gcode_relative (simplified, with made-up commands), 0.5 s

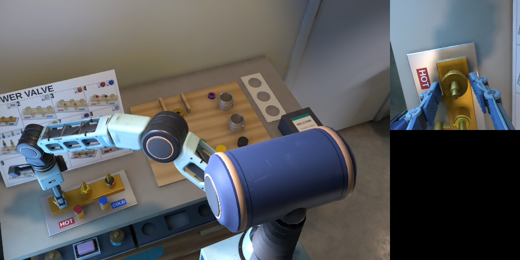R 431 491 71, 0 -1 -100, 99 12 0, 52. Base. Camera -262 390 1193, 55 -27 -79, -39 -92 5

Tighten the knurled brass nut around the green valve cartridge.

G91 G1 X-0.5 Y0.2 Z0.3 A0.0 B0.2 C58.9 S52.4
